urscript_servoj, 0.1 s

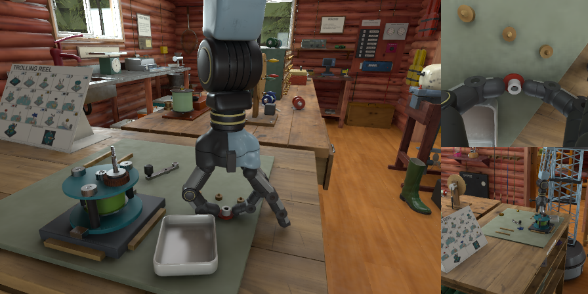R joints -1 77 -7 98 53 8 109, 637 -50 919, 0 0 -100, -95 -31 0, 22, tips 0 -25 158, 30 106 171, 0 21 160, -30 106 170. Torso joints 939. Camera 551 377 1223, 21 -91 -35, -97 -23 1
servoj([-0.0228, 1.3462, -0.1235, 1.7113, 0.9206, 0.1480, 1.9049])
rq_move(218)
set_thumb([0.000, -0.025, 0.158])
set_index([0.030, 0.106, 0.171])
set_middle([0.000, 0.021, 0.160])
set_ring([-0.030, 0.106, 0.170])
set_torso([0.939])

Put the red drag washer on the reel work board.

servoj([-0.0153, 1.3551, -0.1149, 1.7048, 0.9215, 0.1382, 1.8993])
rq_move(243)
set_thumb([0.000, -0.023, 0.157])
set_index([0.030, 0.106, 0.170])
set_middle([0.000, 0.018, 0.159])
set_ring([-0.030, 0.107, 0.170])
